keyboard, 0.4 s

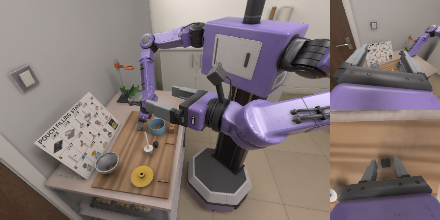R -200 663 707, -41 91 0, -1 0 100, 47. L -15 222 329, -80 7 60, 60 14 79, 94. Base. Camera 710, -4 62 79, 100 6 0

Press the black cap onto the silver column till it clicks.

R> f12
